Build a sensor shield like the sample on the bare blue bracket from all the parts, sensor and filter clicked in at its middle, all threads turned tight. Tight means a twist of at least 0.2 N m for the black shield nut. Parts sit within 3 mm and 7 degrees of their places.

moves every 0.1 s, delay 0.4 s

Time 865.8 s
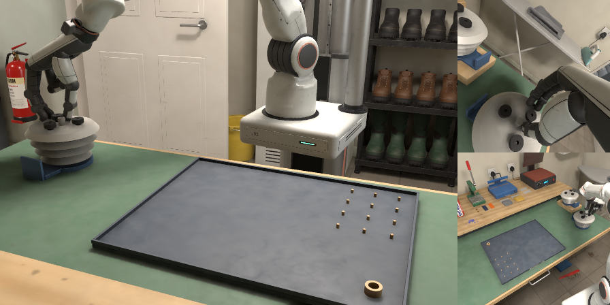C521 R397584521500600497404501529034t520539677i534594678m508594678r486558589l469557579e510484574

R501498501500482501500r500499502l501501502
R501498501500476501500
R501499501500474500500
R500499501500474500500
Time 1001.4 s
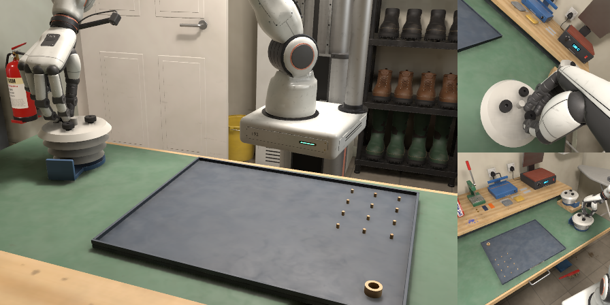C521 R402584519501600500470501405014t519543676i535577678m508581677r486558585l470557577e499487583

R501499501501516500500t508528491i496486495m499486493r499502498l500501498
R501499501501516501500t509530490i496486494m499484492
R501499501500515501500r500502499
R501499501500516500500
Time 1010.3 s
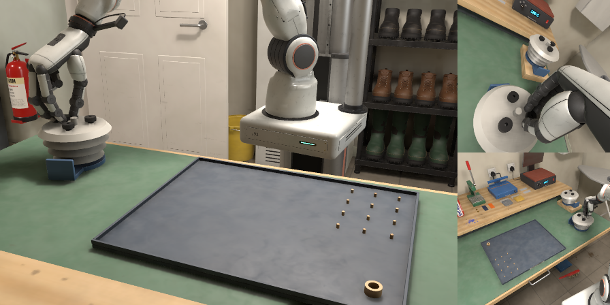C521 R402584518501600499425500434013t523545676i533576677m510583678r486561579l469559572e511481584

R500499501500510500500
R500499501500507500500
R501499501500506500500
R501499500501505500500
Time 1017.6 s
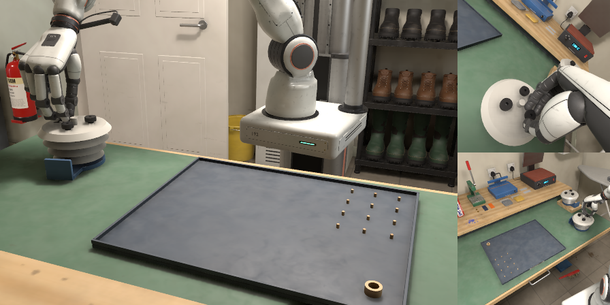C521 R402584520500600500474500403014t521545676i534581677m509581677r486557588l470557579e498487583

R500499501500514501500r499501496l500501497
R501499501500516501500t505528491
R500499501500516501500i497488496r499502498l500501498
R500499501500516501500
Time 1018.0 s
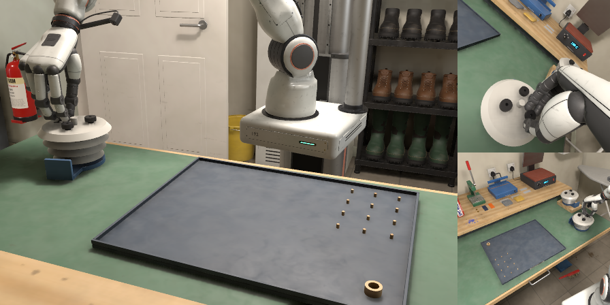C521 R402584520501600501468501405014t520545676i533580677m509581677r486558583l470558575e500487584

R501498501500516500500t510528490m498485493r500502499l500501499
R501498501500517500500
R500499502500514501500
R500498502500510501500t514528490m499483492
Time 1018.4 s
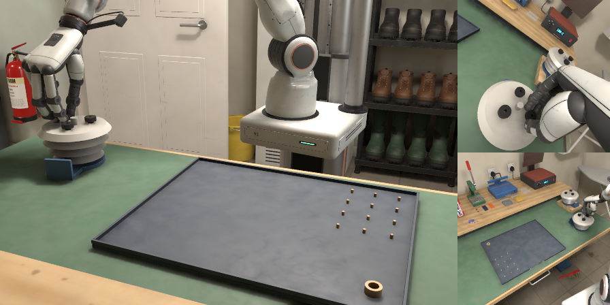C521 R402584519501600500447501415014t516545676i533580678m510582678r485560580l469559573e506483584

R501499501500507500500
R502499500500506500500
R502499500500506500500t515528491i497488495
R502499500500506500500
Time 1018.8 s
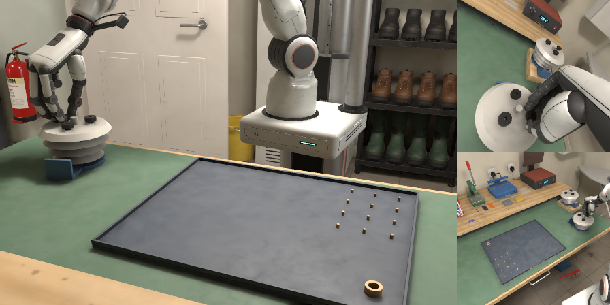C521 R402584520501600499431500427014t515546675i533580678m509583678r486561580l469560572e509482584

R501499500500505500500
R501499501500506500500t517528491
R501499501500506500500t510528490
R501499501500505500500
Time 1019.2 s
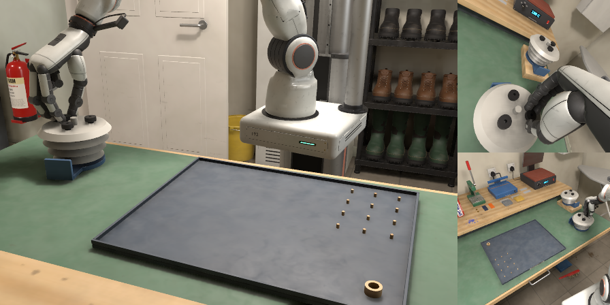C521 R402584520501600499425500433014t515546675i533579678m509583678r486561580l469560572e511481584

R501499501500506500500t506527491m499482492
R501499501500506500500
R501499501500506500500
R501499501500506500500
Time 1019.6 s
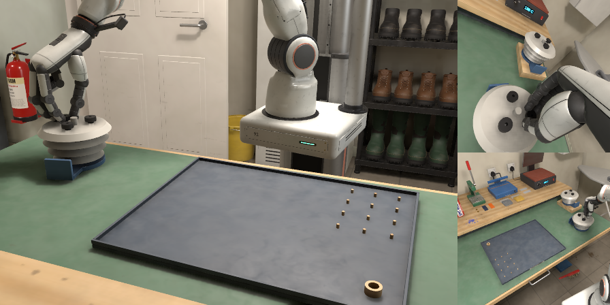C521 R402584519501600498421500439014t523546676i533579677m509583678r486561580l469560572e512481584

R501499501501506500500
R501499501500506500500
R501499501500506500500
R501499501500506500500t508528490i498491496m498481491
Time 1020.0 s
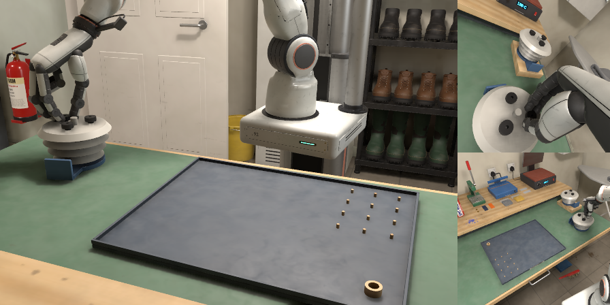C521 R402584519501600498416499446014t522546676i533578677m510584678r486561580l469560572e513480584

R501499501500509500500
R501499501500513500500
R501499501500513500500
R500499501500510500500
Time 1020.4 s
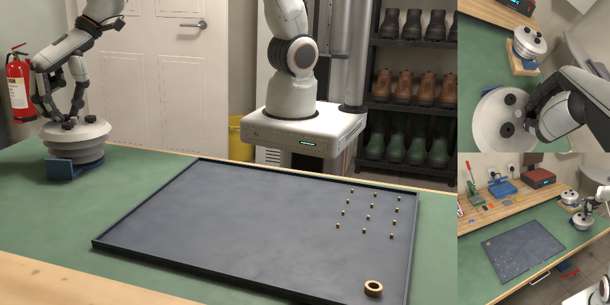C521 R402584519500600498412499452014t521546676i533578677m510584678r486561580l469560572e514480584

R500499502500507500500
R500499502500506500500
R501499501500506500500
R501499501500506500500t500524491i499492497m499479490
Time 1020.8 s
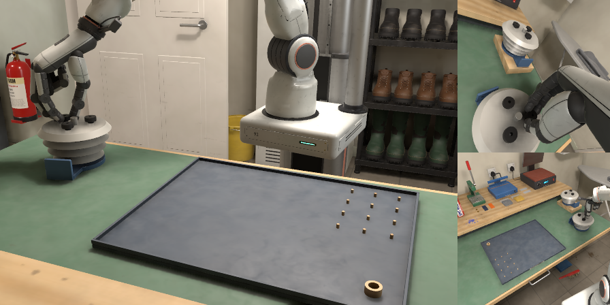C521 R402584519500600498406499467014t519546676i533578676m509584678r486561580l469560572e515480583

R501499501500505500500
hold
Rt499525491i498494498m497481491
hold
